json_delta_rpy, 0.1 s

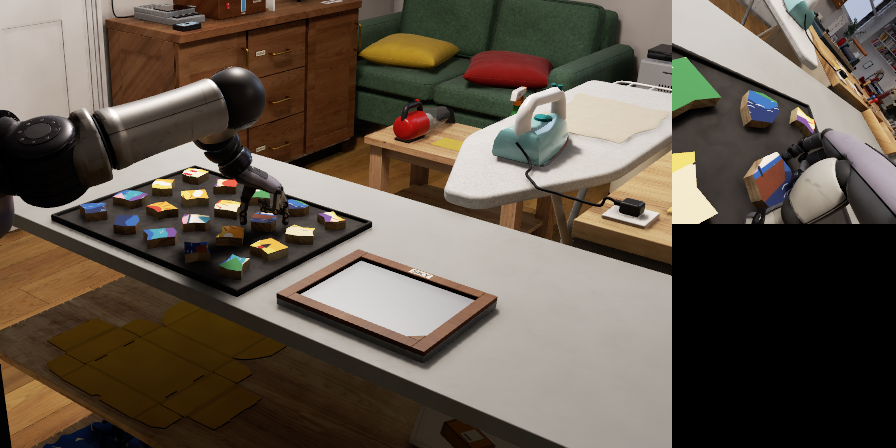R 547 -286 861, 0 0 -100, 38 -93 0, 45, tips 13 0 105, 13 78 106, 5 36 63, -8 33 55. Base. Camera -913 -849 1522, 88 26 -39, 29 -96 3

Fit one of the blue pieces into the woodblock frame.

{"arm": {"position": {"x": 0.0, "y": 0.0, "z": -0.8}}}
